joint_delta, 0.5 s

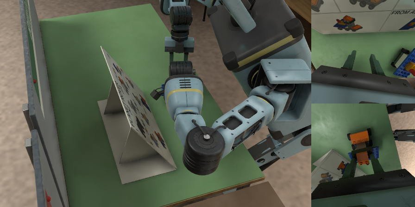R joints 143 41 -98 140 -80 66 15, 332 -83 131, 2 28 -96, -99 11 1, 41. L joints 125 45 -87 136 -86 91 -89, 357 157 92, -1 -1 -100, -1 -100 1, 41. Torso joints 306. Base. Camera 496 1019 981, -5 -73 -69, -100 6 1

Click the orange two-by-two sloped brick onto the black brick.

R554630564499639582379500 L500501500500500500499500
